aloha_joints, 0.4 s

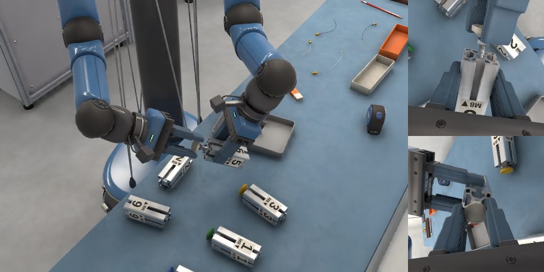R joints -6 30 70 60 -89 167, 610 35 162, 1 87 -50, 41 -45 -79, 29. L joints -1 31 78 31 -106 101, 611 91 136, 0 -50 -87, -100 -1 0, 40. Torso joints 708. Camera 1245 -43 870, -68 11 -73, 16 99 0
[-0.024, 0.538, 1.370, 0.547, -1.846, 1.769, 0.42, -0.107, 0.521, 1.220, 1.041, -1.557, 2.920, 0.31, 0.708]

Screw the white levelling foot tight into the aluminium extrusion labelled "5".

[-0.025, 0.538, 1.372, 0.546, -1.848, 1.769, 0.00, -0.107, 0.520, 1.222, 1.042, -1.557, 2.920, 0.37, 0.708]
